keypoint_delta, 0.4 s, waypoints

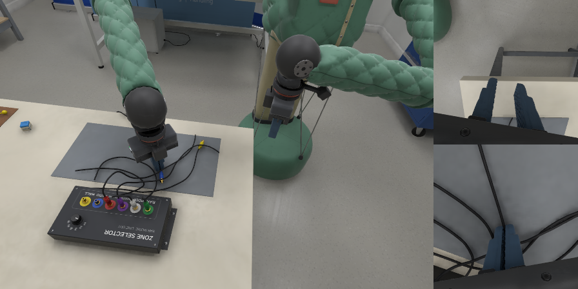R -133 544 388, 0 100 0, 84 0 54, 2. L 181 450 453, 1 100 0, -32 0 -95, 26. Camera 556, 4 75 65, 100 -5 0

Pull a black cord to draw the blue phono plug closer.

R496495504499500513492499508 L500500500
